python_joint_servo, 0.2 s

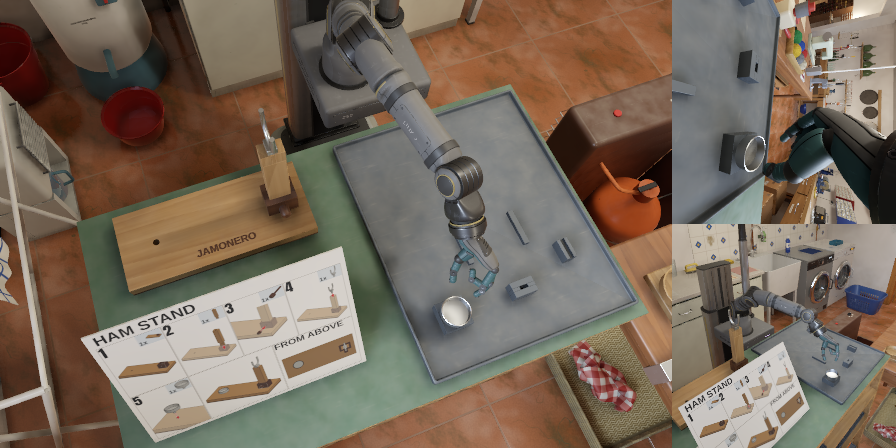R joints 21 47 40 59 -45 35 -28, 715 -15 110, 36 -46 -81, 79 61 0, 23, tips 12 14 104, 12 64 106, 5 36 62. Torso joints 463. Base. Camera 896 -355 1087, -36 14 -92, 34 94 1
arm.servo_j([0.369, 0.825, 0.698, 1.032, -0.791, 0.604, -0.485])
arm.gripper.move(0.023)
arm.move_thumb(0.012, 0.014, 0.104)
arm.move_index(0.012, 0.064, 0.106)
arm.move_middle(0.005, 0.036, 0.062)
torso.move(0.463)
base.move(0.000, 0.000, 0.000)

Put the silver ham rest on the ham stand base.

arm.servo_j([0.346, 0.858, 0.704, 1.000, -0.791, 0.603, -0.502])
arm.move_index(0.012, 0.065, 0.105)
